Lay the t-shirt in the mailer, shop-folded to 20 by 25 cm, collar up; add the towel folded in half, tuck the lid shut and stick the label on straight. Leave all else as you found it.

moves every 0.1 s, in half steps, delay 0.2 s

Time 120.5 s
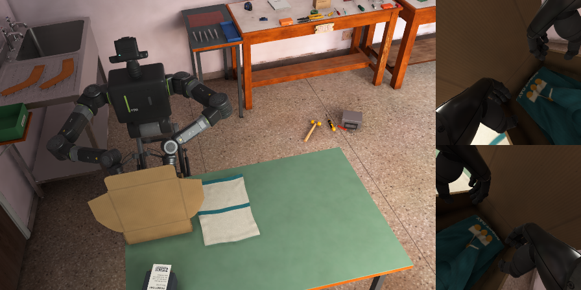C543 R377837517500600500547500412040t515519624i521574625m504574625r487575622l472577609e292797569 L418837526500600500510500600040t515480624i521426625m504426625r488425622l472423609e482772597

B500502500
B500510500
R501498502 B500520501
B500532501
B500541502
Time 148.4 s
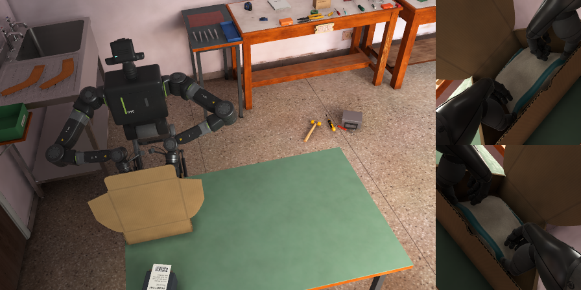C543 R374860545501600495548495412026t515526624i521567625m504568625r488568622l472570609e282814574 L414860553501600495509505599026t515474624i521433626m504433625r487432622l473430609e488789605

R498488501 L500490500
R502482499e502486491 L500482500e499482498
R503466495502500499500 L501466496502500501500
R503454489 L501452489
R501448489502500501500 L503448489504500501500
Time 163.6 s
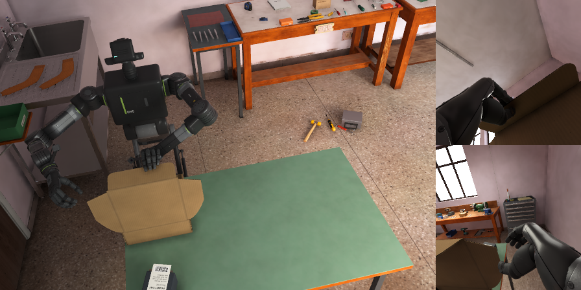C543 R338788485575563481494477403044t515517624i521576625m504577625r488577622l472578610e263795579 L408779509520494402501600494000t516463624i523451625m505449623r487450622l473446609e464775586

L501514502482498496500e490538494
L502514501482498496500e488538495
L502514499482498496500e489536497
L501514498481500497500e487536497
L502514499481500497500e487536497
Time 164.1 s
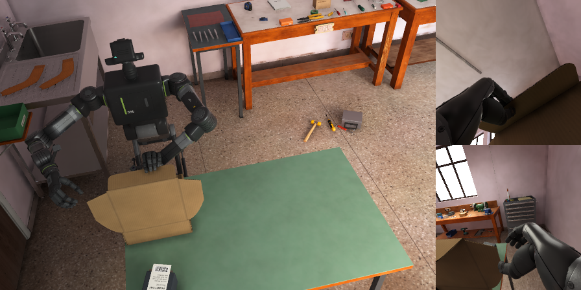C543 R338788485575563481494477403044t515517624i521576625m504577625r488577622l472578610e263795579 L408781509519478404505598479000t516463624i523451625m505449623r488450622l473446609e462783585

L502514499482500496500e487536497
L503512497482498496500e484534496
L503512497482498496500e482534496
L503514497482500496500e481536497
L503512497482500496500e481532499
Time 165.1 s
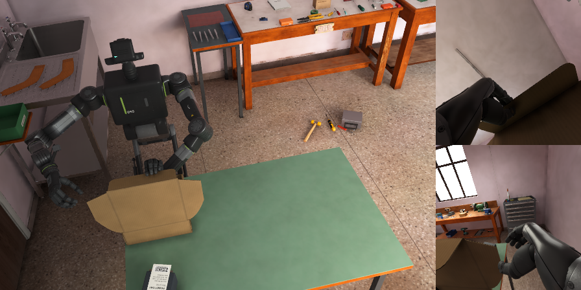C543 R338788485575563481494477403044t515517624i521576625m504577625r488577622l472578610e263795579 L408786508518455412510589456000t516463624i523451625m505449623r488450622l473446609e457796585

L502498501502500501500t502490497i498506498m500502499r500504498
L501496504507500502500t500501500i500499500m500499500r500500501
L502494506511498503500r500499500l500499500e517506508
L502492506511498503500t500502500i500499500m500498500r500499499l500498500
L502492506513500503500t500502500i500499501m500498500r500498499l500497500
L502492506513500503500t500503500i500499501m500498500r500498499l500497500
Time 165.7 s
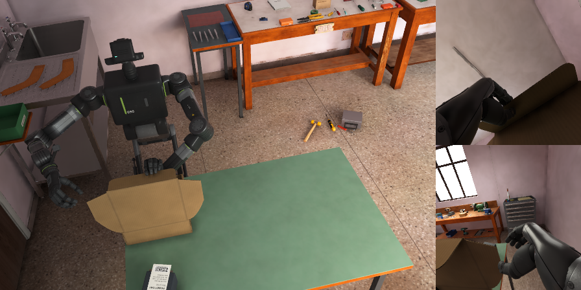C543 R338788485575563481494477403044t515517624i521576625m504577625r488577622l472578610e263795579 L408785508518459411509591460001t516465624i524449626m505448624r488449623l473446609e459795585

L502492508514500505500t500508500i500489500m500490500r501492500l499491500
L502492506514500505500t500512500i498483497m500484500r500483499l500489500
L500490508515500502500t500516500i497477496m500477500r500477498l500485500
L500490515516500504500t499516500i497479498m500482501r501477498l500483500
L499488521518500504500t499509500i499489501m500491501r500489500l500486499
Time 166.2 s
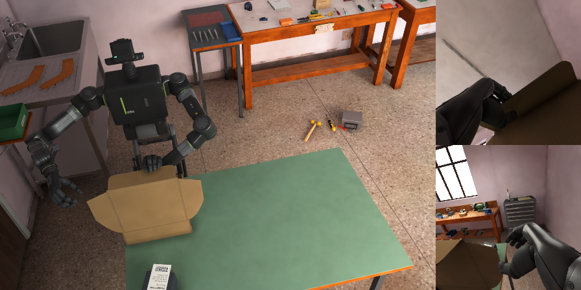C543 R338788485575563481494477403044t515517624i521576625m504577625r488577622l472578610e263795579 L408784509519470406506595471020t516473624i523438626m504437624r488437622l473435609e463794587

L499486521518500504500t500503500i500498502r500498501l500489499
L497484521518500504500l500493499
L497486521516500506500t500499500l500498500
L499486527518500506500l500504501
L504484536519500503500
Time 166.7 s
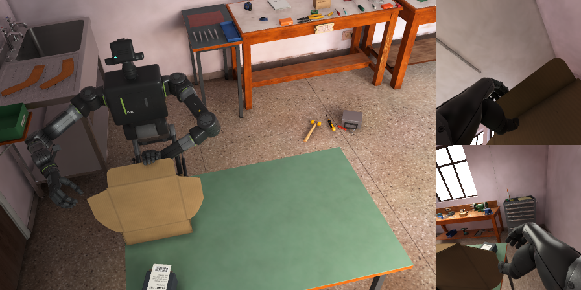C543 R338788485575563481494477403044t515517624i521576625m504577625r488577622l472578610e263795579 L408782513520485403504599486051t515486624i521420626m504420625r488419621l473413608e468791589

L508480544519500503500l499504501
L508478545520500505500
L508480545520500505500l500501500
L506480546522500504500e518480512
L505484536518500504500e510482508
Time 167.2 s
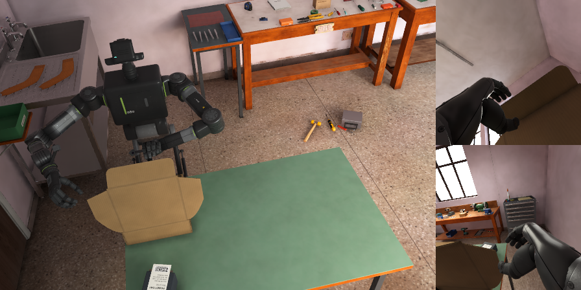C543 R338788485575563481494477403044t515517624i521576625m504577625r488577622l472578610e263795579 L408779521520503402500600503050t515486624i521420626m504420625r488419622l472418609e473789592

L503490520
hold
hold
hold
L527498507509504510500t500497500i500503500m500502500r499503500l500502500
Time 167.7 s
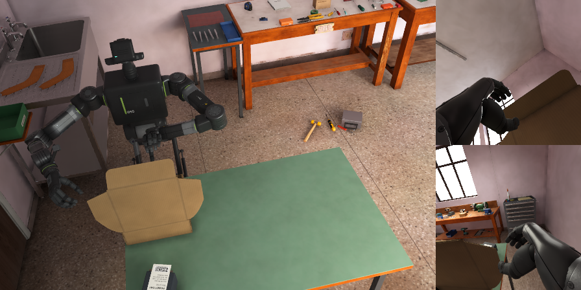C543 R338788485575563481494478403044t515517624i521576625m504577625r488577622l472578610e263795579 L409777528520514403498599514050t515486624i521421626m504420625r488419622l473418609e476786594

L553498511520510520500i500502500m499500500r499504500l500503500
L570498514525514524500t500490499i500506499m500502500r500503500e571488566
L570500514526514526500t500499500i500502500m500500501e569484571
L570500512526514526500t500493499i500505499m500503500e564482576
L568502513525514524500t500504500i500498500m500502500e562484583
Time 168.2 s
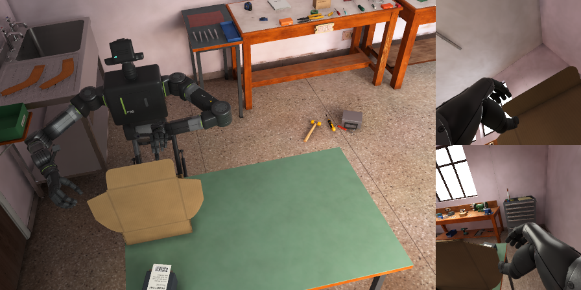C543 R338788485575563481494477403044t515517624i521576625m504577625r488577622l472578610e263795579 L416778529513526404489596525044t515482624i521424625m504421625r487423622l473421609e485785602

L568502513525514524500i500498500e556482586
L568500513525512524500e551480588
L567500511525512524500
L567502509525514524500
L566508501525514524500
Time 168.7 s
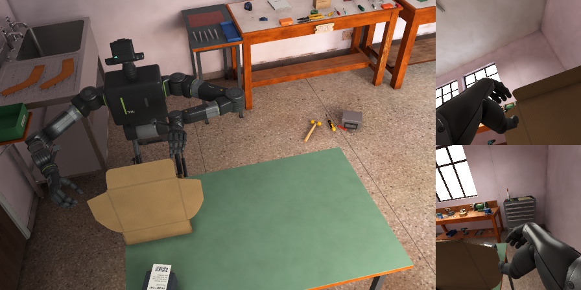C543 R338788485575563481494478403044t515517624i521576625m504577625r488577622l472578610e263795579 L432779531494548412474584547043t515482624i521424625m504424625r488423622l473421609e500781622

L563508489523512523500
L561510481522512521500
L563512479523512523500
L563512481523512523500
L561512481522512521500
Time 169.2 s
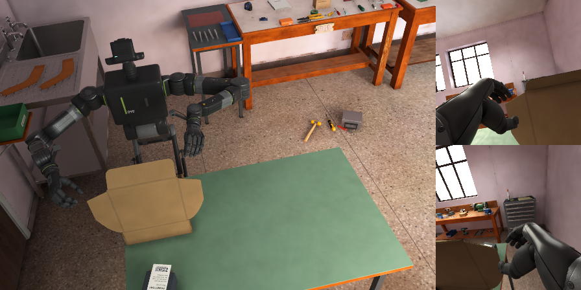C543 R338788485575563481494477403044t515517624i521576625m504577625r488577622l472578610e264795579 L449782530472563427465564568044t515483624i521424625m504424625r488423622l473421609e507778641

L559512482522512521500
L559512482523512523500
L561512481523512523500
L556510479522510521500
R504502499502498499500 L534508472517510518500
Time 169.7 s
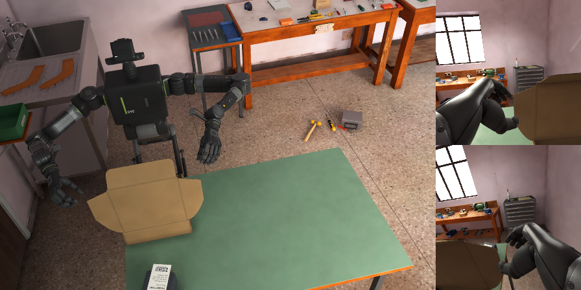C543 R338788485575563481494477403044t515517624i521576625m504577625r488577622l472578610e264795579 L462786526454568443462544582044t515483624i521424625m504424625r488423622l473421609e507776644

R507506496504494501500 L507510465512508513500
R509508494506492500500 L492512461511506510500
R509508494506492500500 L489512459511506510500
R509508494506494500500 L492510461511506510500
R511508495507492502500 L493510460511506510500
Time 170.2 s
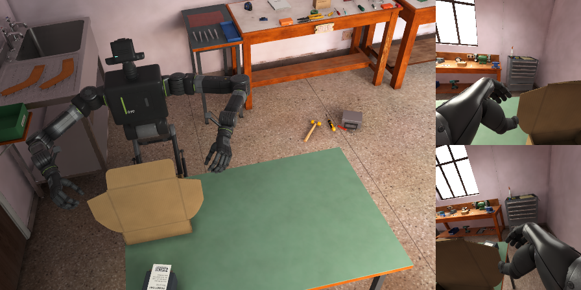C543 R340790484576564486498481402044t515517624i521576625m504577625r488577622l472578610e266795577 L468789517440568457464525590044t515483624i521424625m504424625r488423622l473421609e505775635

R511508495507492502500 L493510460509504510500
R509508494506492500500 L492510463509504510500
R505506497 L494508477506502507500
hold
L499498502500500500500
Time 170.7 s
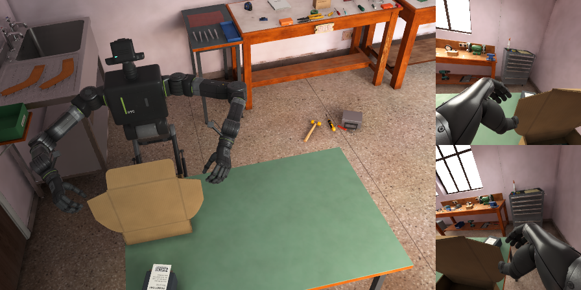C543 R343792482576565494505486401044t515517624i521576625m504577625r488577622l472578610e270795574 L466793507432565466467514593044t515483624i521424625m504424625r488423622l473421609e500776623

hold
hold
hold
hold
R498498501 L498498501
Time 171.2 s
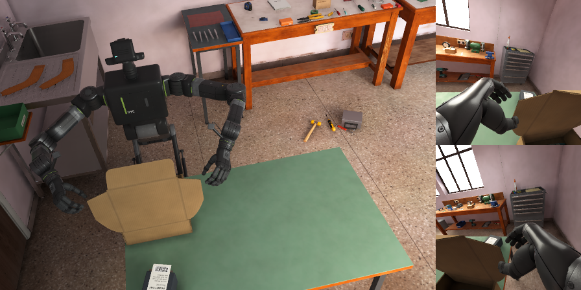C543 R343792483576565494505486401044t515517624i521576625m504577625r488577622l472578610e270795574 L466793507432565467467514593044t515483624i521424625m504424625r488423622l473421609e500776623

L498498501
hold
R499498502
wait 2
R509506502 L489506499
R519514503 L482514494
R526522503 L475520492
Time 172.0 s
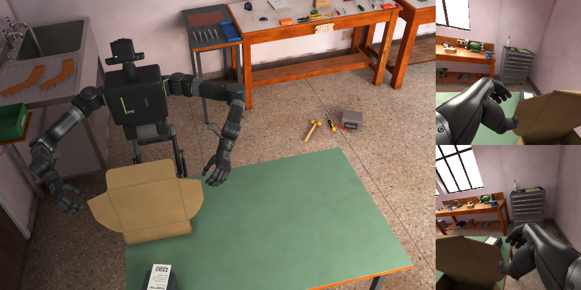C543 R343792482576565494505486401044t515517624i521576625m504577625r488577622l472578610e270795574 L466793506432565467467514593044t515483624i521424625m504424625r488423622l473421609e500777623

R523520502498500501500 L477520492
R523520502 L475520492498500499500
R523518502 L475518492
R523518502 L478516494
R521516501 L480516495e494498487
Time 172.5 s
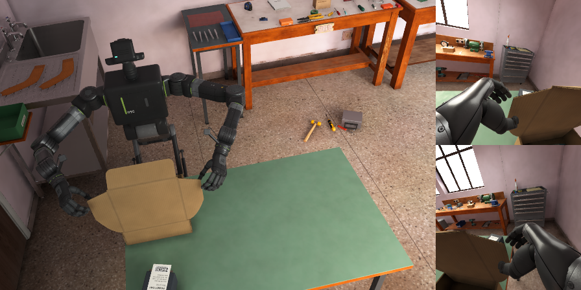C543 R348797482576565494505486401044t515517624i521576625m504577625r488577622l472578610e272797573 L461798504432565466467514593044t515483624i521424625m504424625r488423622l473421609e499778621

R519514501e509504495 L482514494
R517512502 L484512494
L489504497
R502504501
hold
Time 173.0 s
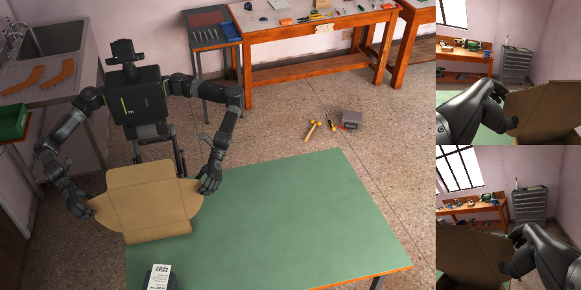C543 R353802482576565494505486401044t515517624i521576625m504577625r488577622l472578610e274799572 L456802502432565466467515593044t515483624i521424625m504424625r488423622l473421609e498777618

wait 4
R499496504 L499496502
hold
hold
hold
Rt500503500i500498500m500497500r500497500l500498500 Lt500498500i500503500m500503500r500503500l500502500
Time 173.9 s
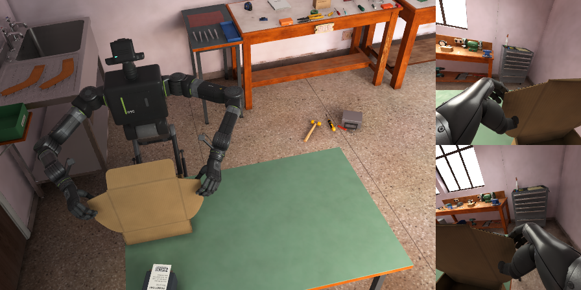C543 R354802482576565494505486401044t515517624i521576625m504577625r488577622l472578610e275799572 L456803502432565466467515593044t515483624i521424625m504424625r488423622l473421609e498777618

Rt500505500i500496500m500495500r500495500l500496500 Lt500495500i500505500m500505500r500505500l500504500
Ri500496500m500495500r500495500 Lm500505500r500505500l500504500
Rt500504500i500496500m500495500r500495500l500496500 Lt500496500i500505500m500505500r500505500l500504500
Rt500504500i500496500m500495500r500495500l500496500 Lt500497500i500505500m500505500r500505500l500504500
Ri500496500m500495500r500495500l500495500 Lt500497500i500505500m500505500r500505500l500504500
Rt500503500i500496500m500495500r500495500l500495500 Lt500497500i500505500m500505500r500505500l500504500
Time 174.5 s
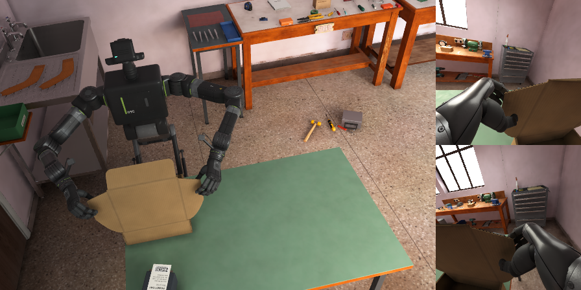C543 R354802482576565494505486401032t515523624i521570625m504569625r488569622l472573609e275799572 L456803502432565466467515593031t515477624i521431625m504431625r488430622l473427609e498777618

Rt500504500i500496500m500495500r500495500l500495500 Lt500497500i500505500m500505500r500505500l500505500
Ri500496500m500495500r500495500l500494500 Lt500497500i500505500m500505500r500505500l500505500
Rt500504500i500496500m500495500r500495500l500494500 Lt500496500i500505500m500505500r500505500l500505500
Rt500504500i500496500m500495500r500494500l500494500 Lt500496500i500505500m500505500r500505500l500505500
Rt500504500i500496500m500495500r500494500l500494500 Lt500496500i500505500m500505500r500505500l500505500
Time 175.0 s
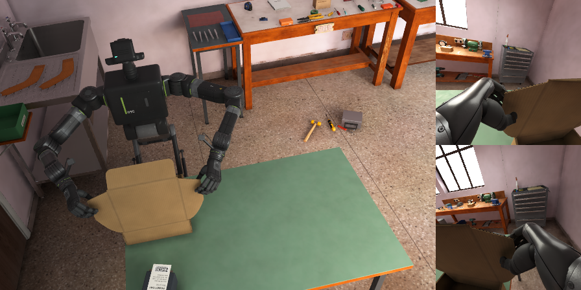C543 R354802482576565494505486401019t515528624i521564625m504561625r488561622l472564610e275799572 L456803502432565466467515593019t515473624i521439625m504439625r488438622l473434609e498778618

Rt500504500i500496500m500495500r500494500l501494500 Lt500496500i500505500m500505500r500505500l499505500
Rt500504500i500496500m500495500r500494500l501494500 Lt500496500i500505500m500505500r500505500l499505500
Rt499504500i500496500m500495500r500495500l500495500 Lt500496500i500505500m500505500r500505500l500505500
Rt499504500i500496500m500496500 Lt499496500i500505500m500504500r500504500l500506500
Rt500505500i500495500 Lt499496501l500505500
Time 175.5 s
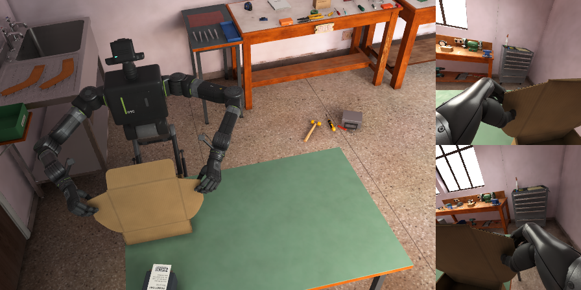C543 R354802482576565494505486401008t516534624i521558625m504554626r487553622l473555610e275799572 L456803502432565466467515593006t516467624i521446626m504446626r488445622l472441609e498778618

Rt500499500i500495500 Lt500495500
Rt500502499l500499500 Lt500498499i500503499r500503500l500503500
Rt501508498i500498499m500497499r500498499l500496500 Lt501493497i499506498m500503498r500505500l500504500
Rt501515496i500496498m500496498r500497499 Lt501486495i499509497m500505498r500503499
Rt502519494i500494497m500495497r501496498 Lt502482494i499510496m500505498r500504498
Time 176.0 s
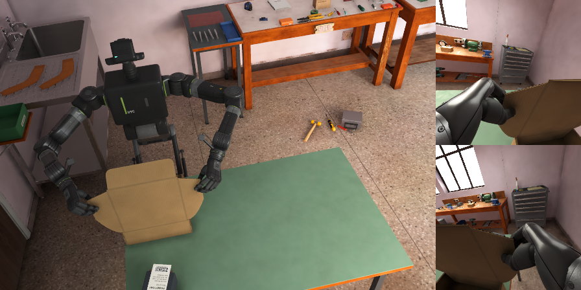C543 R354802482576565494505486401002t515535624i521552625m504551626r487551622l472553610e275799572 L456802502432565466467515593001t515465625i521449626m504449626r487449622l472448610e498777618

Rm501494497
Ri499493497m501493497 Li499511496
Rt501517494 Lm501505498
hold
Lm500504498r501503499
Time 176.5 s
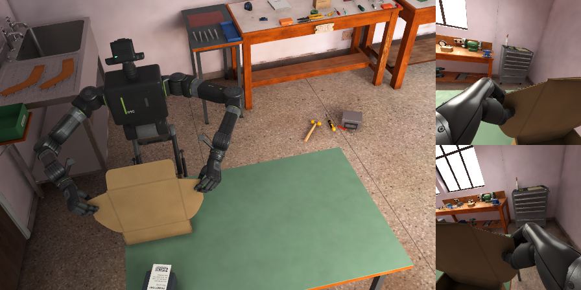C543 R354802482576565494505486401000t515538624i520551625m504551626r488551622l472549610e275799572 L456803502432565466467515593000t515464624i522451625m504451625r487451622l472451609e498778618

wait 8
Lt501482493m501503498
hold
hold
hold
hold
hold
hold
R498496509500512500500 L497498511500488500500
R496498518500524500500 L494498518500476500500m500503499r501504498
R497498526500532500500 L490498525500470500500e511472524
R498498525500532500500 L488498526501468502500e509498518
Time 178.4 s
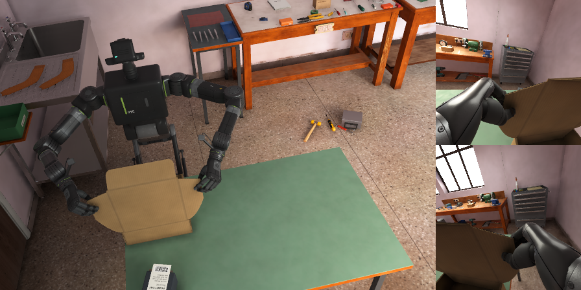C543 R354802483575565491500485401000t515538624i520551625m504551626r488551622l472549610e272799573 L456803503434565463463514592000t515464624i522451625m504451625r487451622l472451609e499774620

R500498525501534498500i500495498m500492496 L488500524501466502500
R504498524501534498500 L487498520501464502500
R507498525499536498500 L486498518498464501500
R509498527500536500500 L482498519498464501500i498508497
R512498528502536499500 L480498520499464502500
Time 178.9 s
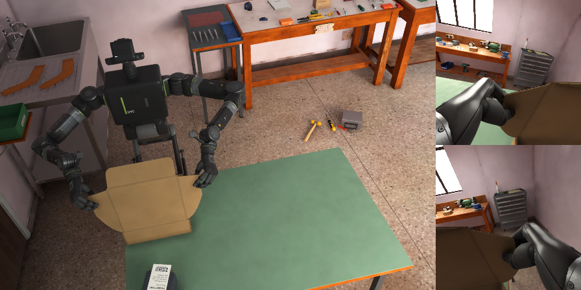C543 R353802487571565472476485404000t514538624i520551624m503551626r487553623l472549610e270801576 L454803507445565448441514580000t515464624i522452625m504451625r487450623l472451609e500775623

R514498527501536498500 L478498518501464502500
R511498520501526498500 L483496513501474502500
L487496506500488500500r502507496
L494498502
hold
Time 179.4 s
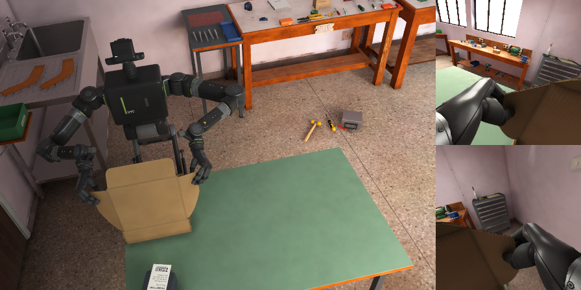C543 R354802492560564452448485416000t514538624i521551625m503552626r487553623l472549610e275805574 L452803511462564434421514559000t514464624i521451625m504450626r487450623l472451609e499778620

Lr501505497
Rt504517494m502491495
R506498507500504500500e507496494 L493498504500494500500
R510500514498518501500e522500488 L488498507499480498500e487496475
R513498519496530501500 L480498511497470497500e477496461
R516498523496534501500 L476498513497464497500e471494452
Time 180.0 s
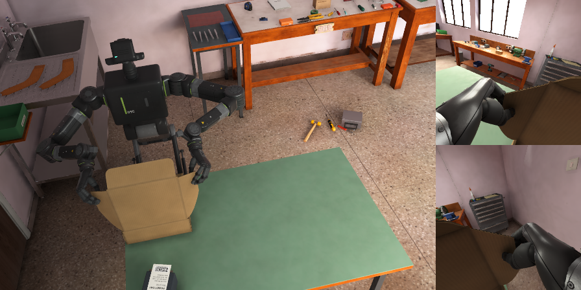C543 R354802492557564449444485418000t514538624i521551625m504552626r487553623l472549610e276805573 L451803511466564432418515555000t515464624i521451625m504450626r488449622l472451609e498778618

R518500520498534501500 L476500513498464499500
R518498520500534500500 L476498513499466498500
R517500518502532499500 L476500511500468500500
R517498518502530499500 L475500509500468500500r501504498
R519498518502530499500 L477500508500470500500
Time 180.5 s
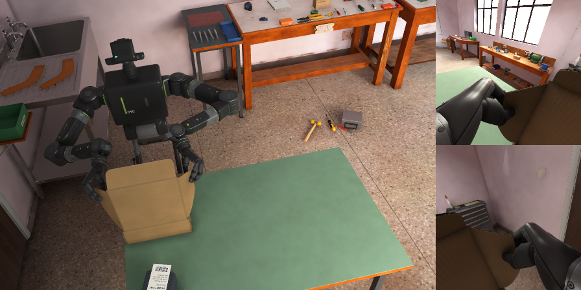C543 R357802496542563435425483436000t515538624i521552625m504551626r487553622l472549610e285806569 L448802514486563424407517532000t515464624i522451625m504450626r488450621l472451609e492777610

R519498516500528500500 L479500506502472499500
R516498512500524500500 L483500505502476499500
L488500503
R503498505502506499500 L493500504502494499500
L497500503
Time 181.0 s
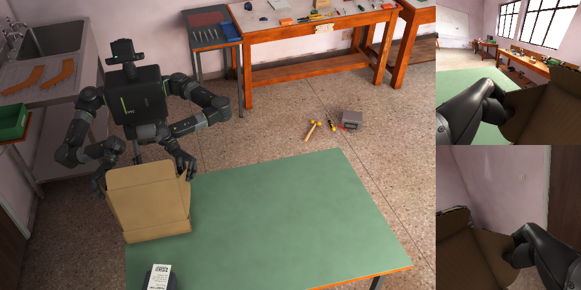C543 R360802498526563427413483455000t515538624i521552625m504551626r488552622l472549610e300807564 L444802515503563422402517510000t515464624i522451625m504450626r488450621l472451609e482778598

hold
Lt501493498i500499500m500501500r500501500
Lt499510501i500499500m500501500r500501500
Lt499512501i500501500m500501500r500501500
Lt500513501m500501499
